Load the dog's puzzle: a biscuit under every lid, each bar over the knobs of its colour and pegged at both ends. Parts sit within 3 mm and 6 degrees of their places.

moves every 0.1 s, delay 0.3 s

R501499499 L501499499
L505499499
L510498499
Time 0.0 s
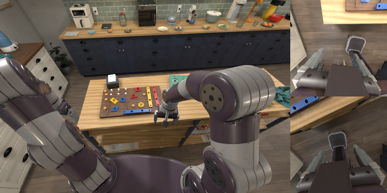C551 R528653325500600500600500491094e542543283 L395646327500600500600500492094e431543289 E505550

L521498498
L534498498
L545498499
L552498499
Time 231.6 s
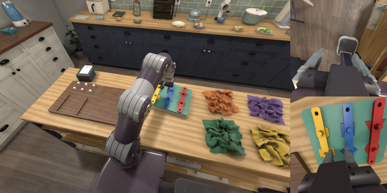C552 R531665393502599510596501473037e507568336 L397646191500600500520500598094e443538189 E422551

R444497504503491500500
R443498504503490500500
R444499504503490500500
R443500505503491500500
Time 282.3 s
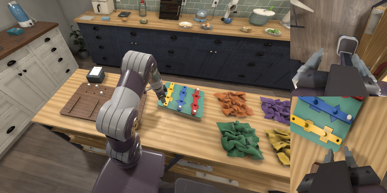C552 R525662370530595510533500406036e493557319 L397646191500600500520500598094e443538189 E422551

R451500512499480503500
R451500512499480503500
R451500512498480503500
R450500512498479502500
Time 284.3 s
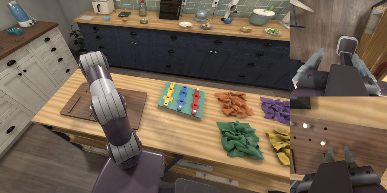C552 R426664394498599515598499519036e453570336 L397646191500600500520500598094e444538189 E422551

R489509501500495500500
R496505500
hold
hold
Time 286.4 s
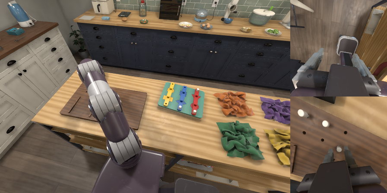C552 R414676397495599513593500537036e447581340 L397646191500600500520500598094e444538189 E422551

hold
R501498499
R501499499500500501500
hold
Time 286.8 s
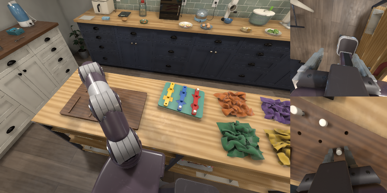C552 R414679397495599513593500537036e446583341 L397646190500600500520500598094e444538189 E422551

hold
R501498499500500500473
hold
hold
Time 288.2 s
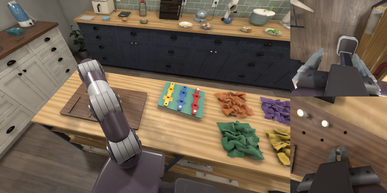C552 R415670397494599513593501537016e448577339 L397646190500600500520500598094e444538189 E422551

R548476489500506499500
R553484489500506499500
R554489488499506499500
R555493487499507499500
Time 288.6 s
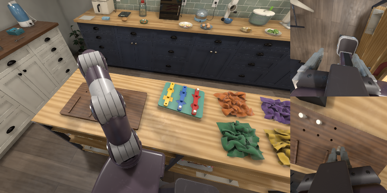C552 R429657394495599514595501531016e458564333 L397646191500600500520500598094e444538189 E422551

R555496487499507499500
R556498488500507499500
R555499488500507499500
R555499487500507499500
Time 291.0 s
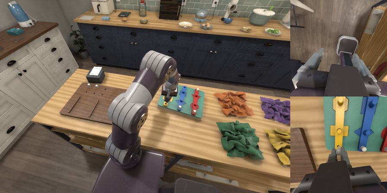C552 R538665372502599514599500486016e510560322 L397646191500600500520500598094e443538189 E422551

hold
R499499499
R498499499
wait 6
R499500499
R499502499
R499504499499501500500
R499504499
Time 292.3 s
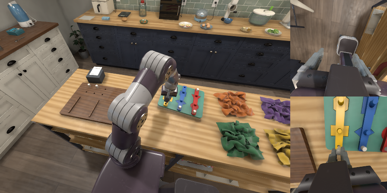C552 R538665372502599514599500486016e509560322 L397646191500600500520500598094e443538189 E422551

R499504499
R499504499
R499504499
R499505499
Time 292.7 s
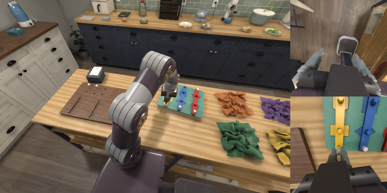C552 R538667372502599513599500485016e510561323 L397646191500600500520500598094e443538189 E422551

R500505499
R500504499
R500504499
R500505499
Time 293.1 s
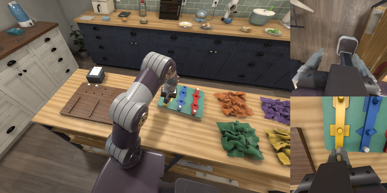C552 R537670371502599513599500485016e510563324 L397646191500600500520500598094e443538189 E422551

R499505499
R499505499
R499507499
R500506500
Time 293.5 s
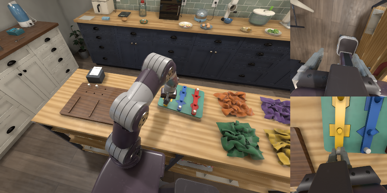C552 R538672371502599513599500485016e511564325 L397646191500600500520500598094e443538189 E422551

R499505499
R499505499
R499505499
R499505500
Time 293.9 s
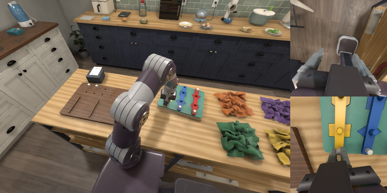C552 R538674371502599513599500485016e512565326 L397646191500600500520500598094e443538189 E422551

R499503500
hold
R499503499500499501500
hold
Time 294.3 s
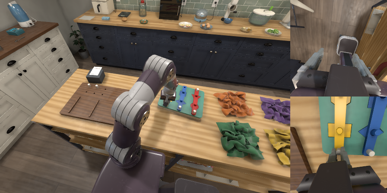C552 R538676372502599513599500485016e512566327 L397646191500600500520500598094e443538189 E422551

hold
hold
R499500500500500500500
hold
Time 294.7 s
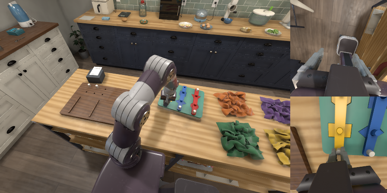C552 R538676372502599514599500486016e512566326 L397646191500600500520500598094e443538189 E422551

hold
hold
R499499499
hold
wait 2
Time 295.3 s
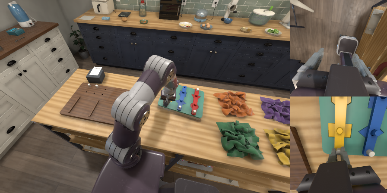C552 R538676371502599514599500486016e512566326 L397646191500600500520500598094e443538189 E422551

R499499500500500500520
hold
hold
R500499499
R500498499
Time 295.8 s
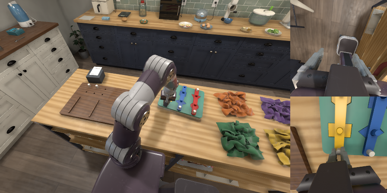C552 R538676371502599514599500486035e512566326 L397646191500600500520500598094e443538189 E422551

R500495499
R497489500
R489480502500499500500
R478474506501497500500
R464476511502495500500
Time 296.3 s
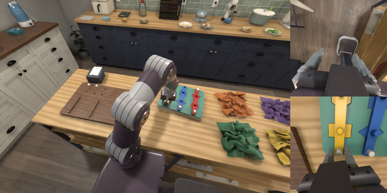C552 R538675371502599514599500486036e512565325 L397646191500600500520500598094e443538189 E422551

R454482514503494500500
R448488516503493500500
R447492516504492500500
R447495517504492500500
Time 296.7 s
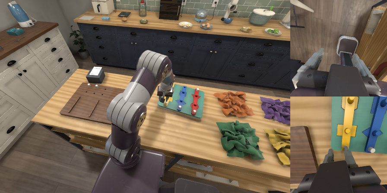C552 R527666375501599516600500491036e503558323 L397646191500600500520500598094e443538189 E422551

R446497517504492501500
R447499516503492501500
R446499516504492501500
R446499517504492501500
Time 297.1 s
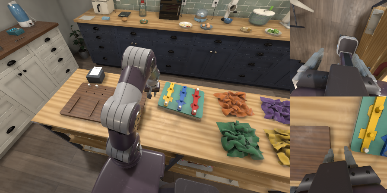C552 R505663382501598521600499501036e492556324 L397646191500600500520500598094e443538189 E422551

R446499516504492502500
R445499517504492502500
R446499517504492501500
R446500517504492501500
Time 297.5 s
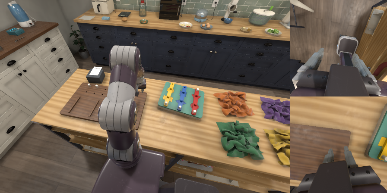C552 R484663388498597525599499512036e482557327 L397646191500600500520500598094e443538189 E422551

R446499516504492502500
R446499516504492502500
R446499516503492502500
R446499516503492502500
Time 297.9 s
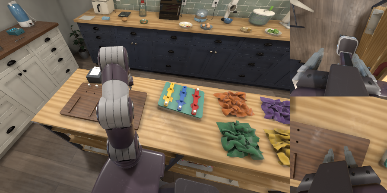C552 R462663395494595530597499523036e472560330 L397646191500600500520500598094e443538189 E422551

R446499516504491502500
R446499516504492502500
R446499516504492502500
R446499517504492502500
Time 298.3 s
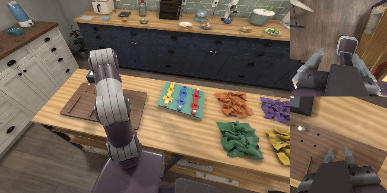C552 R439663402489594532594500534036e462565334 L397646191500600500520500598094e443538189 E422551

R447499516504492503500
R447500516504492503500
R447501516504492503500
R448503515503492502500
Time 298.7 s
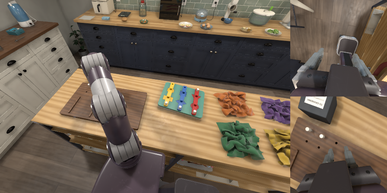C552 R417663409483592535590499544036e452573338 L397646191500600500520500598094e444538189 E422551

R450504514503492502500
R456507513503493502500
R466509510503495503500
R479510506
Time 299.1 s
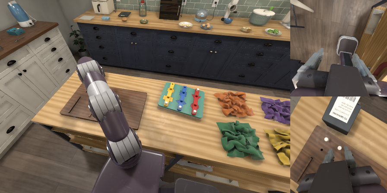C552 R395664416477590536584500554036e442586342 L397646191500600500520500598094e444538189 E422551

R490508503502498501500
R497504501
hold
R500498499
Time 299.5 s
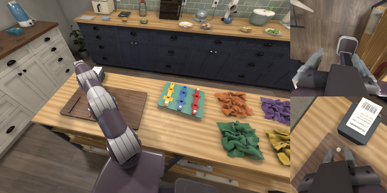C552 R383668419473589537581500559036e438598344 L397646190500600500520500598094e444538188 E422551

hold
hold
hold
R502498499
hold
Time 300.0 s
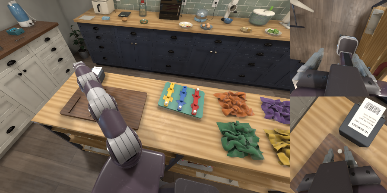C552 R382669420472588538580500560036e437599344 L397646190500600500520500598094e444538189 E422551

R502498499
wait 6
R501501499
R501505499
R500512499
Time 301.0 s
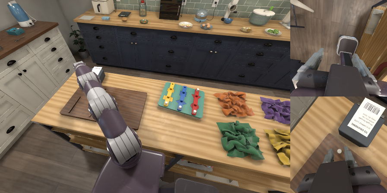C552 R383668420472588538580500560036e438598344 L397646190500600500520500598094e444538189 E422551

R500516499500500501500
R500517498
R501513498
R501509498
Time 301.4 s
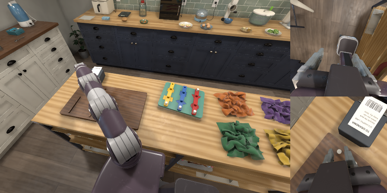C552 R382673420472588537580500560036e437602344 L397646190500600500520500598094e444538189 E422551

R501505499
hold
R500499499
hold
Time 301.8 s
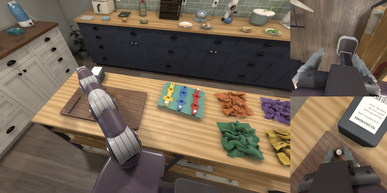C552 R382678419472588537580500560036e437604345 L397646190500600500520500598094e444538189 E422551

hold
R501499499500500500473
hold
hold
hold
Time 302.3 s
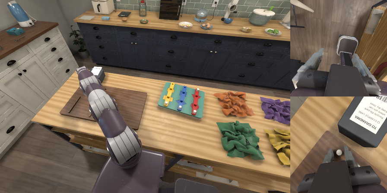C552 R382678420472588537580500560036e437605345 L397646190500600500520500598094e444538189 E422551

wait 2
R501492499
R501484499
R503471499
R507462499500501500500
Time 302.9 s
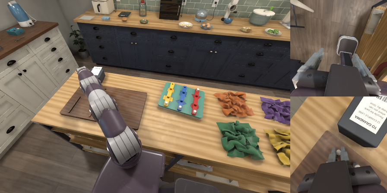C552 R382678420472588537580501560016e437604345 L397646190500600500520500598094e444538189 E422551

R520458498500504500500
R535461497500507500500
R548468497500509500500
R554477498499510499500
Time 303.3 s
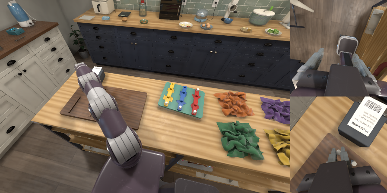C552 R384666420472588538581501559016e440592343 L397646190500600500520500598094e444538189 E422551

R558485498499511499500
R560491498500511499500
R561495497500511499500
R561497497500511499500
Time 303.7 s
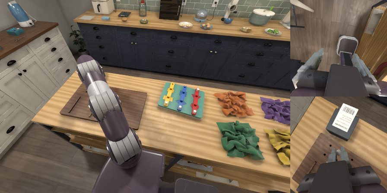C552 R403655419477588541588501548016e450576340 L397646191500600500520500598094e444538189 E422551

R561498497500512500500
R561499497500512500500
R561499497499512499500
R560499497499512499500
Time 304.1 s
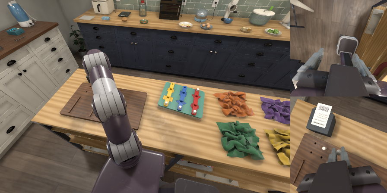C552 R428653419484588545594500534016e461567337 L397646191500600500520500598094e443538189 E422551

R561499498500512499500
R562499497500511499500
R560499497500511499500
R561499497500512500500
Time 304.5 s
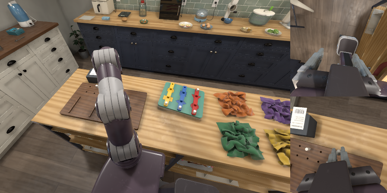C552 R452653418491588546598501518016e471563335 L397646191500600500520500598094e443538189 E422551

R561499497500512500500
R561500497500511499500
R560500497500511499500
R560500497500512499500
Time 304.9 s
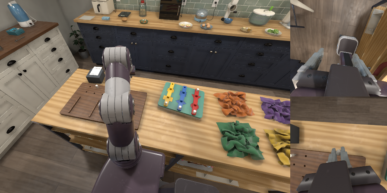C552 R477653417498588547600501502016e481561334 L397646191500600500520500598094e443538189 E422551

R560499496500512499500
R561499496500512499500
R561499496500511499500
R561499497500511499500
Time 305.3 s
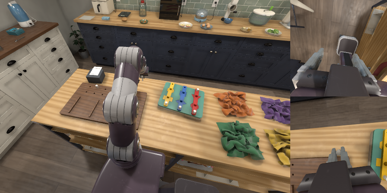C552 R501653416506588547599500486016e491562334 L397646191500600500520500598094e443538189 E422551

R561499497500512500500
R560500496500512500500
R559500496500512499500
R559500496501511499500
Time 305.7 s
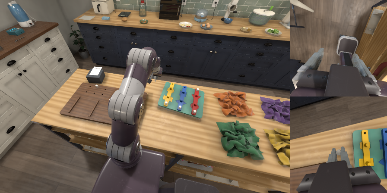C552 R526653415514588545596500471016e501565335 L397646190500600500520500598094e443538189 E422551

R560502496501511499500
R560504496500512499500
R558507496500512499500
R557511496500511499500
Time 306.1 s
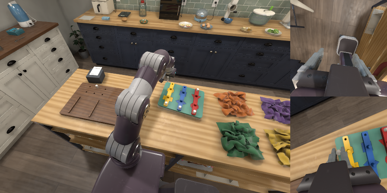C552 R550653414520588542590501456016e512571336 L397646190500600500520500598094e443538189 E422551

R547516497501509499500
R536520498501507499500
R521518498
R509513498500502499500
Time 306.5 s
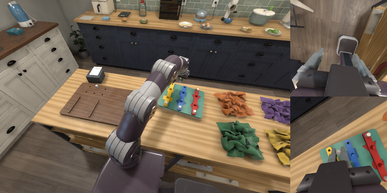C552 R573657413526589538582500442016e523583338 L397646190500600500520500598094e443538189 E422551

R502506499
hold
R499500500
hold
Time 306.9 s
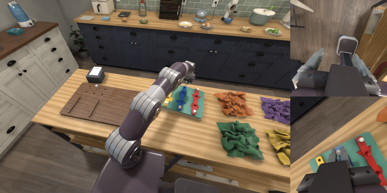C552 R581664413529588537578500438016e526589339 L396646190500600500520500598094e443538189 E422551

hold
hold
hold
hold
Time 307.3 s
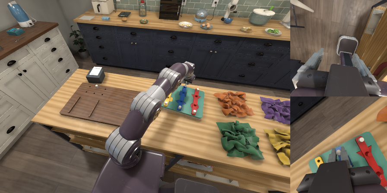C552 R581665413529588537578500438016e526590339 L396646190500600500520500598094e443538189 E422551

hold
hold
R498499499
R497499499
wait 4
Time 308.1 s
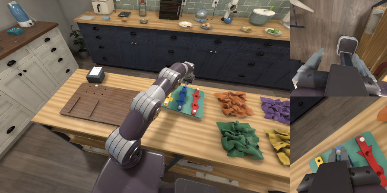C552 R581665413529588537579500438016e526589339 L396646190500600500520500598094e443538189 E422551

R499501499500500501500
R499503499
R499504500500500501500
R499503500
R499504499
R499504499
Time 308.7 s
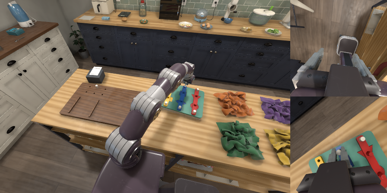C552 R581666413528589537578501438016e526591340 L396646190500600500520500598094e443538189 E422551

R499505499
R499504500
R499505500
R499504500
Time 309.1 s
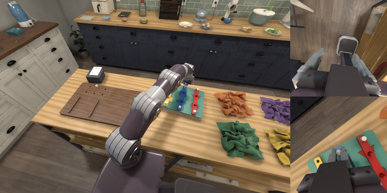C552 R581668413528589537578501438016e526592340 L396646190500600500520500598094e443538189 E422551

R499504499
R499504499
R499505499
R499505498
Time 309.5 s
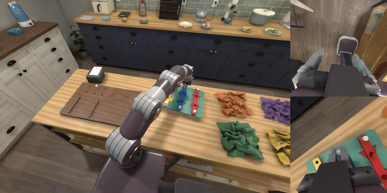C552 R581671413528589537578501438016e527594340 L396646190500600500520500598094e443538189 E422551

R499504498
R499504499
R499505499
R499505499
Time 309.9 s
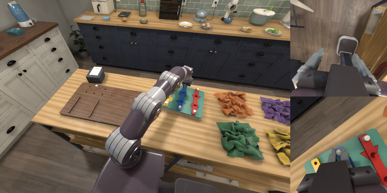C552 R581673413528589537579501438016e527595340 L396646190500600500520500598094e443538189 E422551

R499504499
R499503499
hold
hold
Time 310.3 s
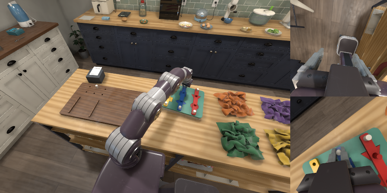C552 R581675413528589537578501438016e527597341 L396646190500600500520500598094e443538189 E422551

hold
R499499500500500500500
hold
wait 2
R500499499500500500520
